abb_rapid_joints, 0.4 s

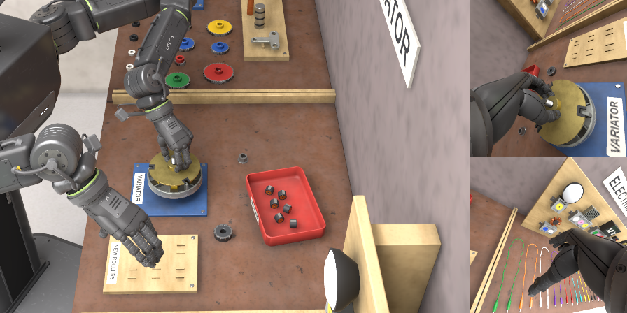R joints 141 54 -120 90 99 -71 32, 561 -307 342, 0 0 -100, 100 0 0, 81, tips 13 -10 103, 18 89 104, 3 90 105, -11 90 102, -24 88 86. L joints 105 50 -112 137 52 -64 77, 423 103 93, 0 0 -100, -93 36 0, 25, tips 13 -20 104, 20 -57 105, 6 -58 105, -8 -36 47, -18 -35 43. Torso joints 633. Base. Camera 979 -905 1235, -27 66 -70, 92 39 1
T_ROB_R: MoveAbsJ [140.9,53.9,-120.1,89.8,98.6,-71.5,32.4], vmax, fine, tool0;
T_ROB_R: g_MoveTo 80.6;
T_ROB_R: Set_thumb [12.5,-10.4,103.3];
T_ROB_R: Set_index [17.7,89.0,104.3];
T_ROB_R: Set_middle [3.3,89.6,105.3];
T_ROB_R: Set_ring [-10.5,89.9,102.2];
T_ROB_R: Set_little [-23.7,87.8,85.8];
T_ROB_L: MoveAbsJ [105.1,50.4,-111.5,137.3,52.3,-63.8,77.2], vmax, fine, tool0;
T_ROB_L: g_MoveTo 25.2;
T_ROB_L: Set_thumb [13.3,-20.0,104.4];
T_ROB_L: Set_index [20.3,-57.2,105.0];
T_ROB_L: Set_middle [5.7,-58.4,104.9];
T_ROB_L: Set_ring [-8.1,-35.6,46.8];
T_ROB_L: Set_little [-18.4,-34.8,42.7];
Set_torso [633.4];
Set_base [0.0,0.0,0.0];

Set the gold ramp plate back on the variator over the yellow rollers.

T_ROB_R: MoveAbsJ [140.9,54.0,-120.2,90.0,98.5,-71.4,32.5], vmax, fine, tool0;
T_ROB_L: MoveAbsJ [104.3,50.0,-113.0,137.1,50.0,-63.1,78.4], vmax, fine, tool0;
T_ROB_L: g_MoveTo 10.4;
T_ROB_L: Set_thumb [13.8,-35.9,99.8];
T_ROB_L: Set_index [19.1,-50.7,103.6];
T_ROB_L: Set_middle [5.4,-49.7,101.7];
T_ROB_L: Set_ring [-8.2,-35.3,47.0];
T_ROB_L: Set_little [-18.1,-34.8,42.7];
Set_torso [634.4];
Set_base [0.0,-0.1,0.0];
